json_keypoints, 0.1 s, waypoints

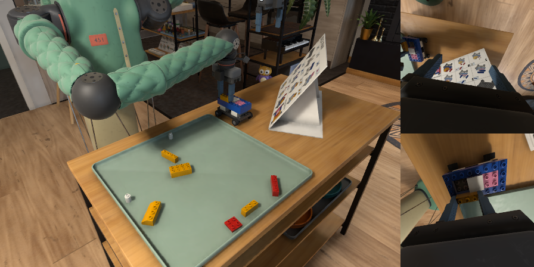R 522 301 97, 0 0 -100, 100 8 0, 47. L 438 600 300, 0 0 -100, 0 100 0, 110. Base. Camera 1260 -322 558, -69 46 -55, 57 82 -3
{"right": {"points": [521.7, 301.0, 216.6, 488.7, 298.6, 96.6, 555.0, 303.8, 96.7]}, "left": {"points": [438.0, 600.4, 419.8, 437.8, 665.2, 299.7, 437.8, 535.2, 300.0]}, "base": [0.0, 0.0, 0.000]}

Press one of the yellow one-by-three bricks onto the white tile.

{"right": {"points": [521.2, 301.0, 216.9, 483.7, 297.8, 96.9, 558.9, 304.4, 96.9]}, "left": {"points": [438.1, 600.3, 420.2, 438.0, 665.2, 300.2, 438.0, 535.2, 300.3]}, "base": [0.2, -0.1, 0.000]}
